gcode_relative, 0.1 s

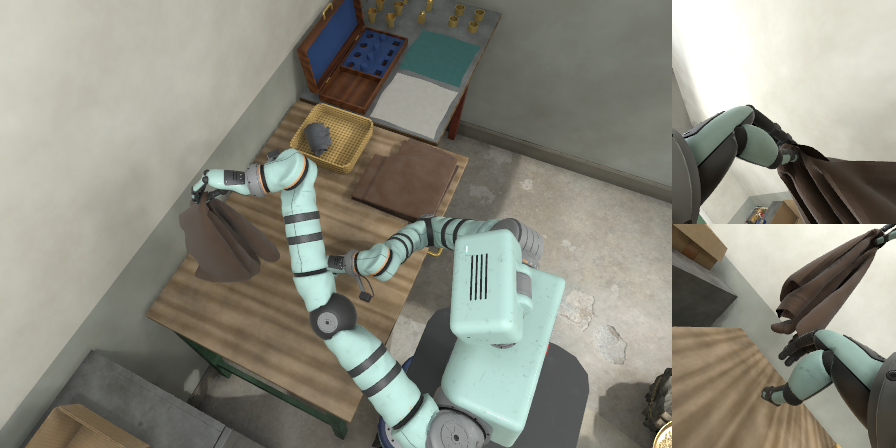R 494 -30 1003, 46 12 -88, 85 23 47, 43, tips 12 11 104, 18 68 105, 3 67 105. L 682 39 1346, 59 41 -70, -57 -40 -72, 0, tips 11 -30 105, 18 -41 105, 4 -44 107. Base. Camera 162 379 2148, 26 -43 -86, -89 -45 -5

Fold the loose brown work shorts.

T1 G91 G1 X0.0 Y0.0 Z0.0 A0.0 B0.0 C0.0 S43.7
T2 G91 G1 X0.3 Y0.0 Z8.2 A0.0 B0.0 C0.0 S0.0
